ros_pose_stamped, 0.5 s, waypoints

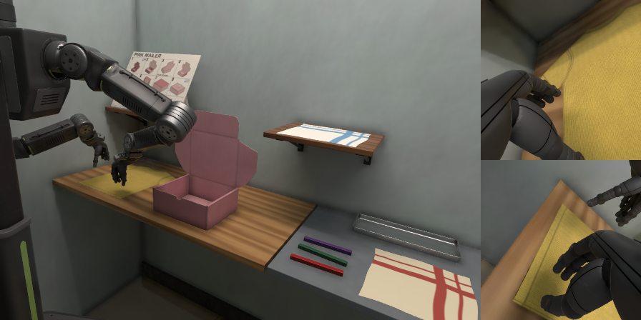R 289 -189 66, 0 0 -100, 50 86 0, 28, tips 13 19 105, 18 60 105, 3 59 106, -10 60 102, -23 62 92. L 408 -45 98, 0 0 -100, -100 0 0, 81, tips 13 10 103, 18 -89 104, 3 -90 105, -11 -90 102, -24 -88 86. Base. Camera -777 -757 528, 95 9 -29, 11 -99 7
right_pose: {position: {x: 0.2894, y: -0.1892, z: 0.0658}, orientation: {x: 0.260, y: 0.966, z: -0.002, w: 0.000}}
right_gripper: {position: 0.0279}
right_thumb: {thumb_x: 0.0127, thumb_y: 0.0190, thumb_z: 0.1047}
right_index: {index_x: 0.0177, index_y: 0.0596, index_z: 0.1052}
right_middle: {middle_x: 0.0034, middle_y: 0.0595, middle_z: 0.1056}
right_ring: {ring_x: -0.0104, ring_y: 0.0596, ring_z: 0.1023}
right_little: {little_x: -0.0232, little_y: 0.0621, little_z: 0.0921}
left_pose: {position: {x: 0.4078, y: -0.0452, z: 0.0982}, orientation: {x: 0.707, y: -0.707, z: -0.001, w: 0.000}}
left_gripper: {position: 0.0806}
left_thumb: {thumb_x: 0.0127, thumb_y: 0.0103, thumb_z: 0.1033}
left_index: {index_x: 0.0177, index_y: -0.0890, index_z: 0.1043}
left_middle: {middle_x: 0.0033, middle_y: -0.0895, middle_z: 0.1053}
left_ring: {ring_x: -0.0105, ring_y: -0.0901, ring_z: 0.1021}
left_little: {little_x: -0.0237, little_y: -0.0879, little_z: 0.0857}
base: {forward: 0.0000, left: 0.0000, turn_left: 0.000}

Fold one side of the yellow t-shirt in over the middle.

right_pose: {position: {x: 0.2888, y: -0.1876, z: 0.0644}, orientation: {x: 0.255, y: 0.967, z: -0.001, w: 0.000}}
right_gripper: {position: 0.0281}
right_thumb: {thumb_x: 0.0131, thumb_y: 0.0193, thumb_z: 0.1048}
right_index: {index_x: 0.0176, index_y: 0.0602, index_z: 0.1055}
right_middle: {middle_x: 0.0034, middle_y: 0.0600, middle_z: 0.1059}
right_ring: {ring_x: -0.0104, ring_y: 0.0593, ring_z: 0.1023}
right_little: {little_x: -0.0231, little_y: 0.0619, little_z: 0.0921}
left_pose: {position: {x: 0.4077, y: -0.0455, z: 0.0983}, orientation: {x: 0.707, y: -0.707, z: -0.001, w: 0.000}}
